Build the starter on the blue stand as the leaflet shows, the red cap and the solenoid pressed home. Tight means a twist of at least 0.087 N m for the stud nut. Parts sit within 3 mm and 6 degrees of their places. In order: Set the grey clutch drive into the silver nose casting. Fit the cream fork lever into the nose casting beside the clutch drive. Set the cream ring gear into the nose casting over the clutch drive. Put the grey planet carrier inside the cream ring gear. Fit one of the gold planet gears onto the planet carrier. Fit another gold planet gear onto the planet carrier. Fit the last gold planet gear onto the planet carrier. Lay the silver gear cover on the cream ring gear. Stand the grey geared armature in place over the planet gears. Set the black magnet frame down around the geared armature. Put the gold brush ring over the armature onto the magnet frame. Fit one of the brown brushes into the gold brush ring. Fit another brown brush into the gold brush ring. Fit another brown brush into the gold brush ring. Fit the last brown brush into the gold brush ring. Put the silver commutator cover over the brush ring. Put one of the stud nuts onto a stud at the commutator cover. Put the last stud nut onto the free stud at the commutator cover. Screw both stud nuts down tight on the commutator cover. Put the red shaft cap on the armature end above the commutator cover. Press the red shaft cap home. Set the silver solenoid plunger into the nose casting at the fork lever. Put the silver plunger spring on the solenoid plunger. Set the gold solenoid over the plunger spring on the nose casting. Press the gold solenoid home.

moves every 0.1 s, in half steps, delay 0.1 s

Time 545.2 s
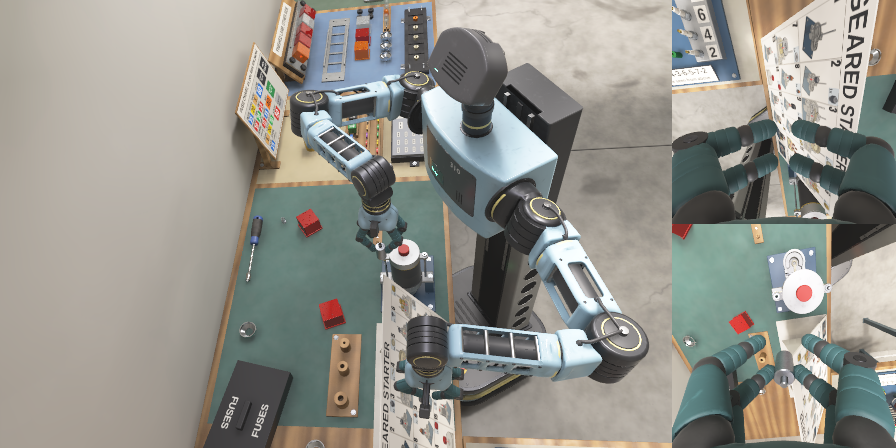C552 R489752424499600499597501477035t518474631i519526631m481517630r481484630e453710491 L504759339500600500402500519011t519514609i519486609m481487609r481513609e579722339

R554546540
R533530524
R517516515
hold
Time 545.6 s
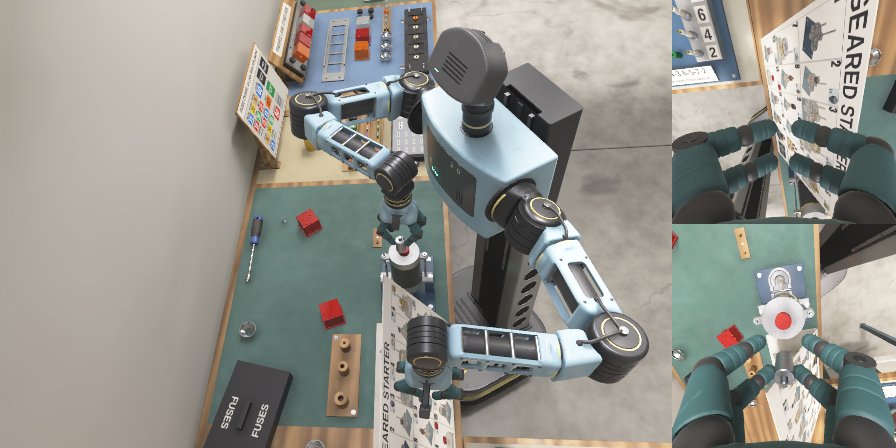C552 R499759431499600500597501477035t518474631i519526631m481517630r481484630e453712491 L504759339500600500402500519011t519514609i519486609m481487609r481513609e579722339

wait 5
R501500503
hold
hold
B498496500
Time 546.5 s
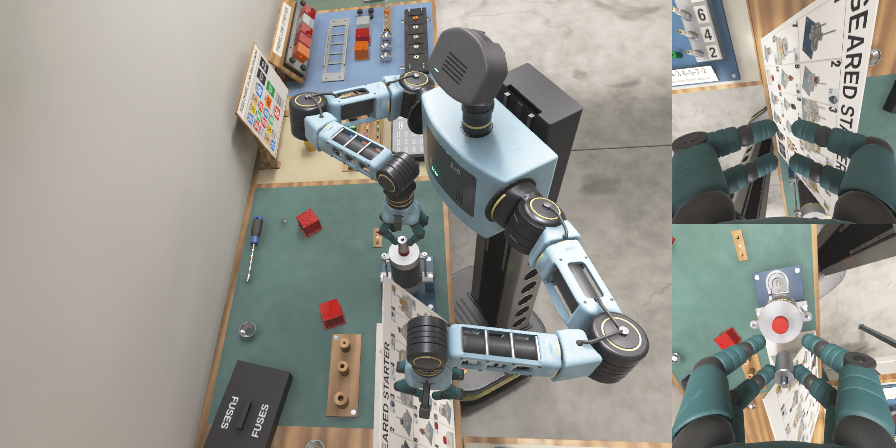C552 R500760432500600500597500477035t518474631i519526631m481517630r481484630e452712491 L504759339500600500402500519011t519514609i519486609m481487609r481513609e579722339

B492485500
B484471500
B477460500
B475456500
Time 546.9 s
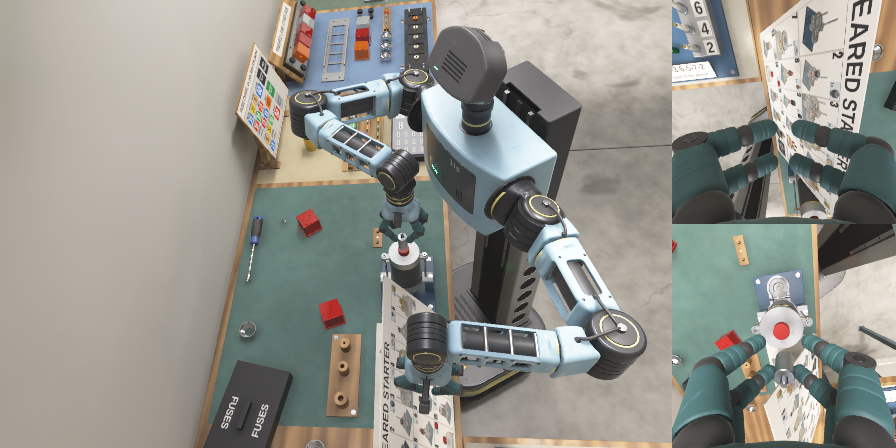C552 R500761436500600501597500477035t518474631i519526631m481517630r481484630e453712498 L505760344500600501402500519011t519514609i519486609m481487609r481513609e580722346

B477459499
B483470499
B491485500
hold
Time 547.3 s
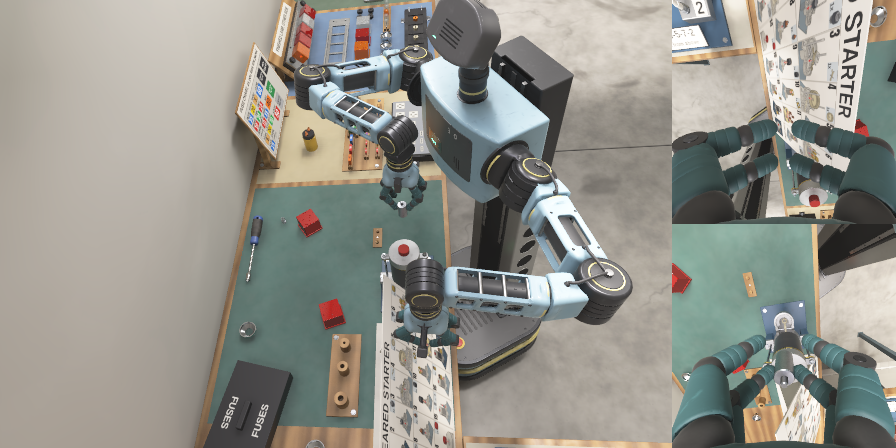C552 R502760459500600499597500477035t518474631i519526631m481517630r481484630e455712516 L506758366500600499402500520011t519514609i519486609m481487609r481513609e581722364

hold
hold
hold
hold
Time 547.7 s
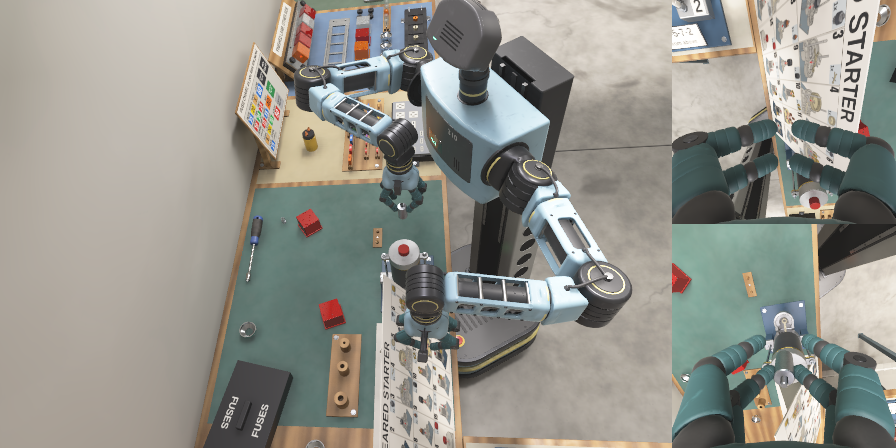C552 R502761456500600500597500477035t518474631i519526631m481517630r481484630e455712517 L506760364500600500402500519011t519514609i519486609m481487609r481513609e581722365

hold
hold
hold
hold
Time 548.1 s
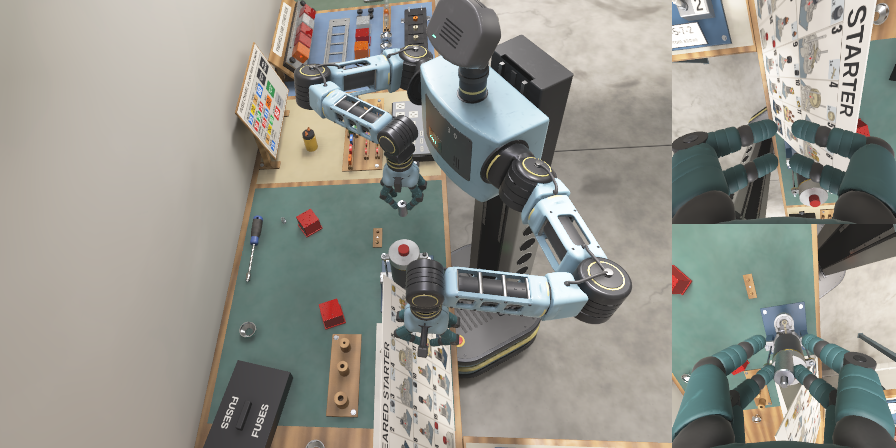C552 R502760458500600500597500477035t518474631i519526631m481517630r481484630e455712517 L507759366500600500402500519011t519514609i519486609m481487609r481513609e581722365

hold
hold
R502522505
R501548503
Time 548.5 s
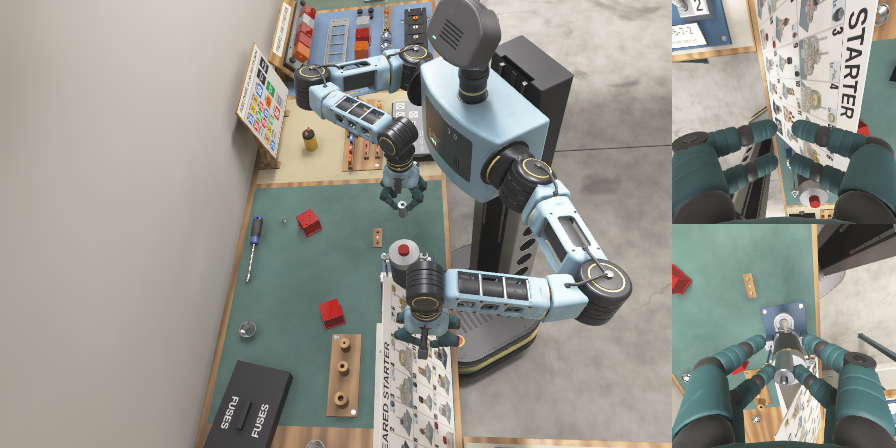C552 R502761458500600500597500477035t518474631i519526631m481517630r481484630e455712517 L507759365500600500402500519011t519514609i519486609m481487609r481513609e581722365

R502584501
R500606500
R502624501
R501632503
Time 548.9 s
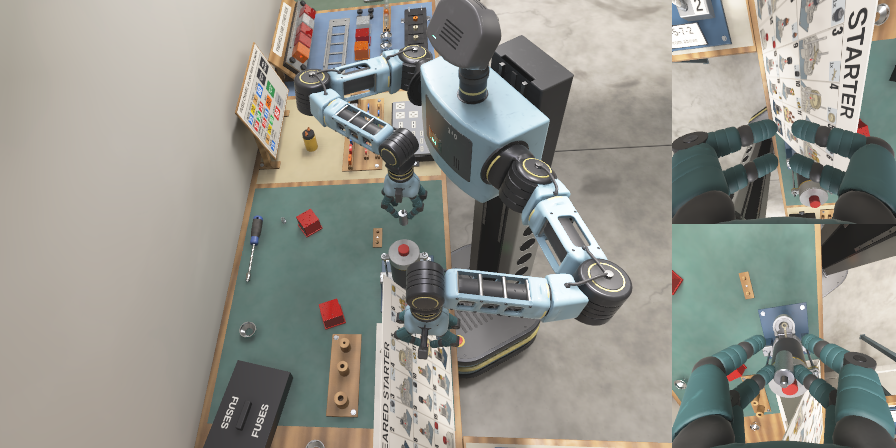C552 R502771457500600500597500477035t518474631i519526631m481517630r481484630e454717517 L507759365500600500402500519011t519514609i519486609m481487609r481513609e581722365

R501630503
R501620503
R501598503
R501574503
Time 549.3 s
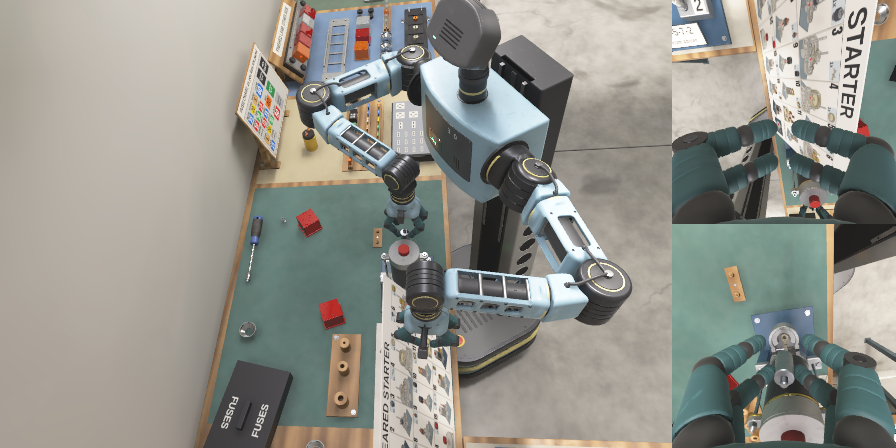C552 R502792457500600500597500477035t518474631i519526631m481517630r481484630e454726515 L506759365500600500402500519011t519514609i519486609m481487609r481513609e581722365

R501544503
hold
hold
hold
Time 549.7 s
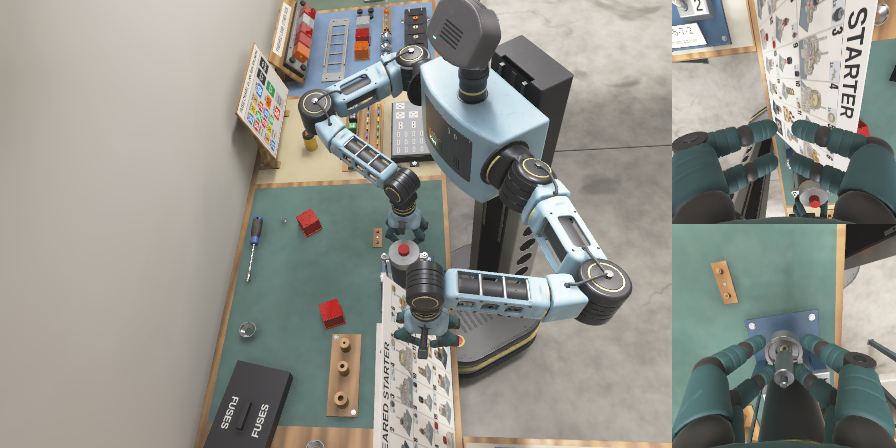C552 R502802457500600500597500477035t518474631i519526631m481517630r481484630e454731515 L507759365500600500402500519011t519514609i519486609m481487609r481513609e581722365

hold
R501500503
R502502501
R503506499500498500500
R501508498
R501510498
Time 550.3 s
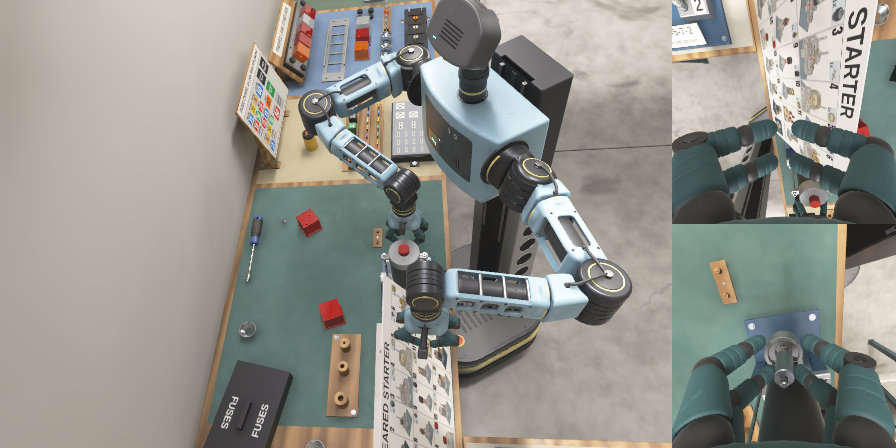C552 R502802457500600500597500477035t518474631i519526631m481517630r481484630e454731514 L507759365500600500402500519011t519514609i519486609m481487609r481513609e581722365

R500512500
R501512503
R501512503
R501512503
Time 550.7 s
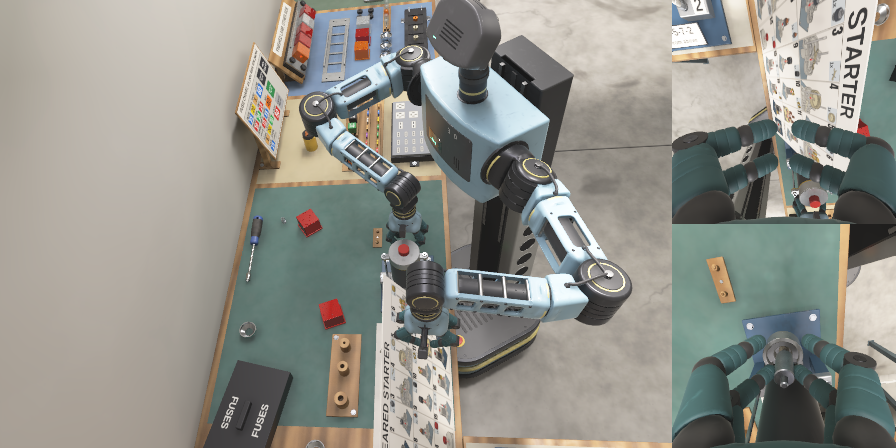C552 R502804456500600500597500478035t518474631i519526631m481517630r481484630e455732514 L507759365500600500402500519011t519514609i519486609m481487609r481513609e581722365

R501512503
R501512503
R499512502
R499510502
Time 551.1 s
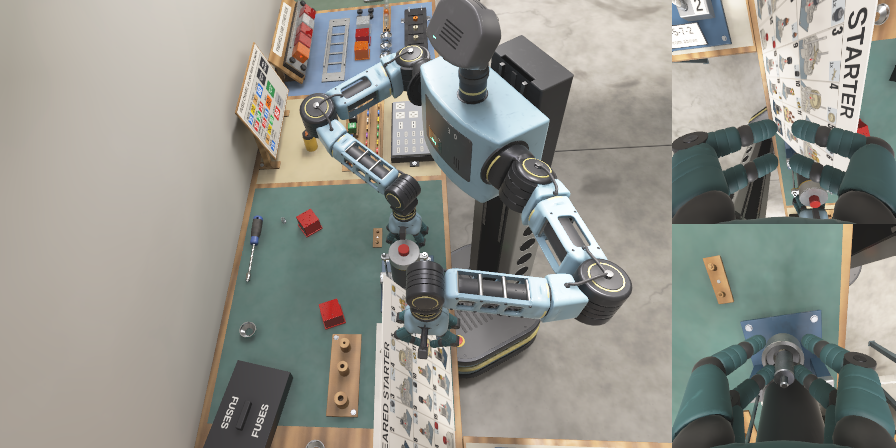C552 R502806457500600500597500478035t518474631i519526631m481517630r481484630e455734514 L507759365500600500402500519011t519514609i519486609m481487609r481513609e581722365

R501498503
hold
hold
hold
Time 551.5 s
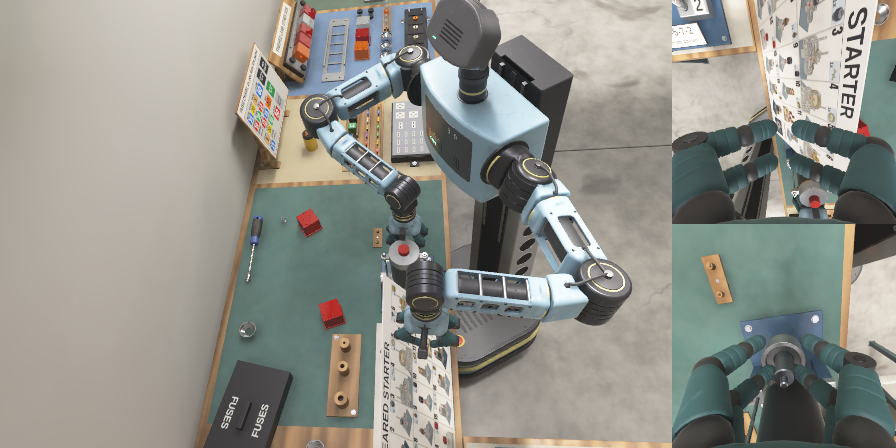C552 R502807456500600500597500478035t518474631i519526631m481516630r481484630e455734514 L506759365500600500402500519011t519514609i519486609m481487609r481513609e581722365

hold
hold
R504498502
hold
R505496503
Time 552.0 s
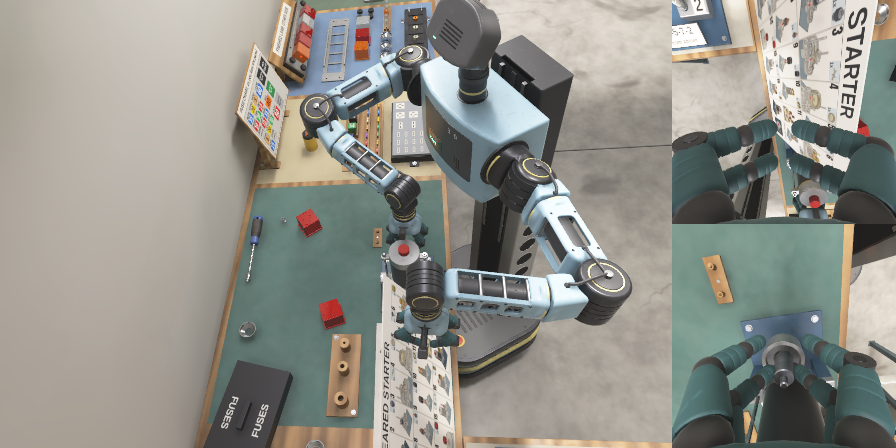C552 R502807456500600500597500478035t518474631i519526631m481516630r481484630e455734514 L506759365500600500402500519011t519514609i519486609m481487609r481513609e581722365

R504500502
R504502502497500501500
R501506503
R501508503
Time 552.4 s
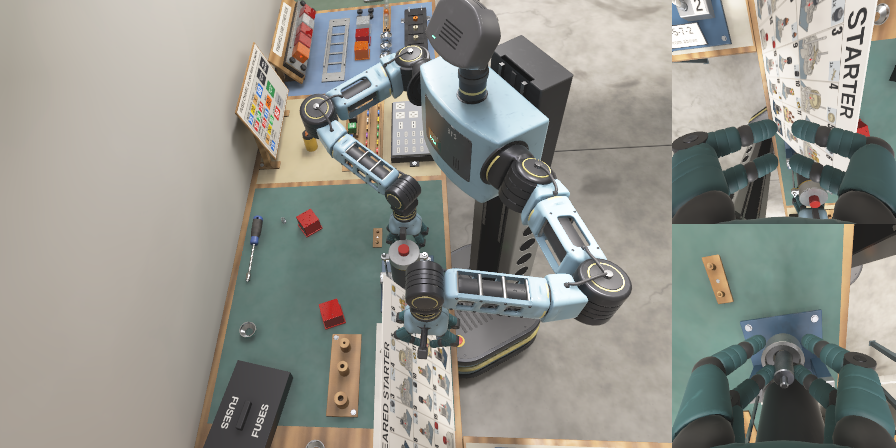C552 R502807456500600500597500477035t518474631i519526631m481516630r481484630e455734513 L506759365500600500402500519011t519514609i519486609m481487609r481513609e581722365

hold
R501504503
hold
hold
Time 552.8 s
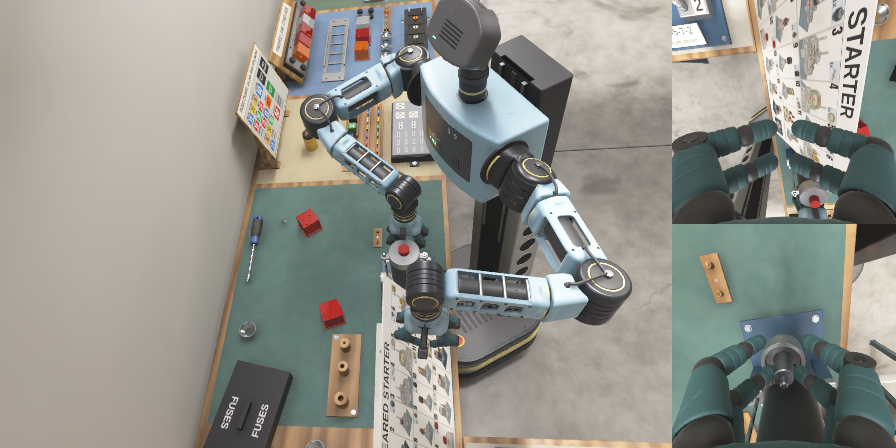C552 R502808456499600499597500477035t518474631i519526631m481516630r481484630e455734514 L506759365500600500402500519011t519514609i519486609m481487609r481513609e581722365

hold
Rm500509500r500491500
Rm500514499r500486499
Rm500514499r500486499
Rm500509500
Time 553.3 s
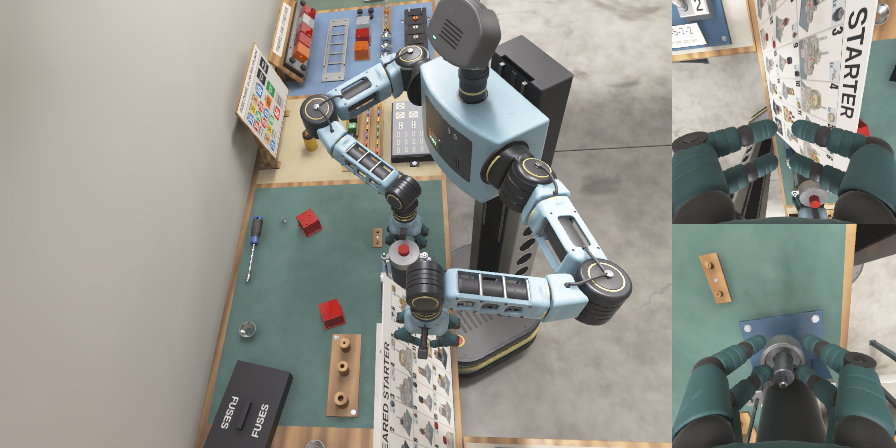C552 R502808456500600499597500477035t518474631i519526631m481524629r481476630e455734514 L507759365500600500402500519011t519514609i519486609m481487609r481513609e581722365

Rm500499501r500501501
Rm500495502r500506501
Rm500494501
Rm500496501r500505501
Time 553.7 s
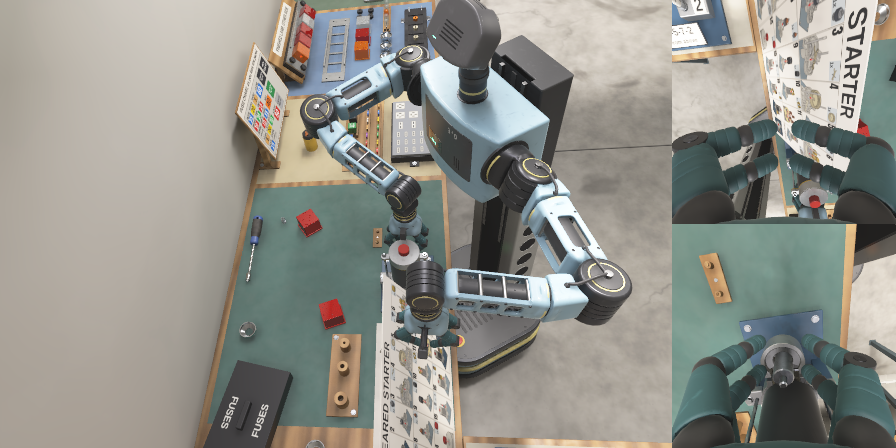C552 R502808456500600499597500478035t518474631i519526631m481526630r481474630e455734514 L507759365500600500402500519011t519514609i519486609m481487609r481513609e581722365

hold
hold
hold
R501486503
R501468503
